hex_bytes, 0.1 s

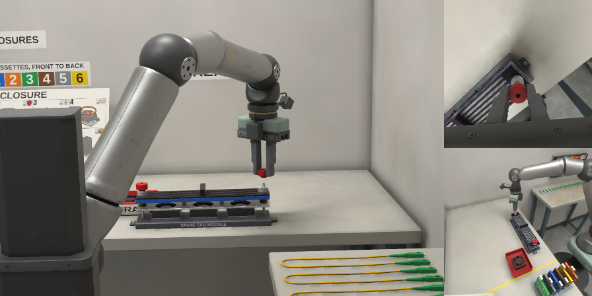R 86 382 1629, 0 100 0, 80 0 -60, 24. Camera 501, 0 20 98, 100 2 0

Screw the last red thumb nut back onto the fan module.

7FF7FA808800800800E02
